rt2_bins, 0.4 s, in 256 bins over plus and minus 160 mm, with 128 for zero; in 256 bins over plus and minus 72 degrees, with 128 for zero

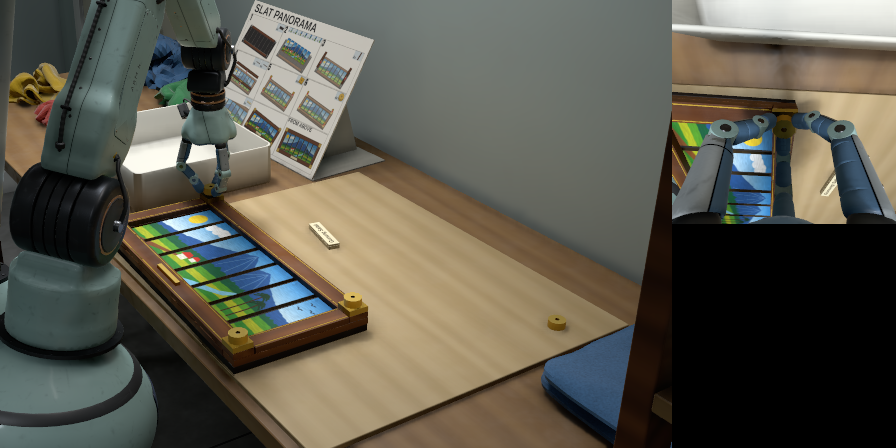R 319 317 868, -1 1 -100, 89 -45 -1, 21, tips 0 -18 146, 16 9 146, -17 9 146. Base. Camera -397 -1140 1561, 51 75 -43, 83 -55 2

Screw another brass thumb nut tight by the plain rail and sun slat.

0 128 128 128 127 129 38 244 128 128 128 128 128 128 128 128 128 128 128 128
